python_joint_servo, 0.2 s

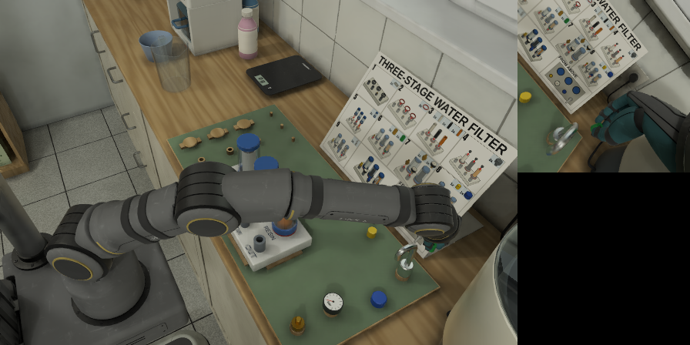R joints 36 50 14 52 14 48 -43, 626 -242 157, 0 0 -100, 100 10 0, 6, tips 13 31 104, 18 49 105, 3 48 105. Torso joints 573. Base. Camera 133 -490 822, 32 61 -72, 89 -46 -1
arm.servo_j([0.637, 0.879, 0.238, 0.913, 0.243, 0.838, -0.746])
arm.gripper.move(0.006)
arm.move_thumb(0.013, 0.031, 0.104)
arm.move_index(0.018, 0.049, 0.105)
arm.move_middle(0.003, 0.048, 0.105)
torso.move(0.573)
base.move(0.000, 0.000, 0.000)

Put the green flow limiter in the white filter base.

arm.servo_j([0.759, 0.704, 0.374, 1.122, 0.306, 0.938, -1.014])
arm.gripper.move(0.000)
arm.move_thumb(0.013, 0.037, 0.102)
arm.move_index(0.017, 0.045, 0.103)
arm.move_middle(0.004, 0.046, 0.104)
